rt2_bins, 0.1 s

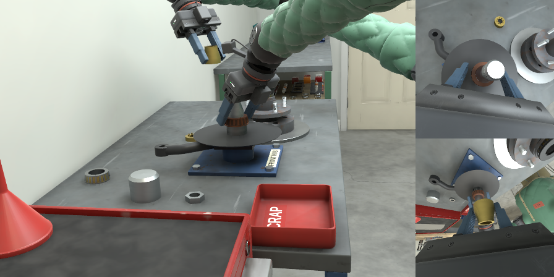R 690 -216 230, -30 50 -81, -86 -51 0, 42. L 659 -103 109, 30 -50 -81, -86 -51 0, 72. Camera 827 935 373, -9 -95 -29, -99 12 -7

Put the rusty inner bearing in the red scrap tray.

0 128 128 128 128 128 128 180 128 128 127 128 128 128 222
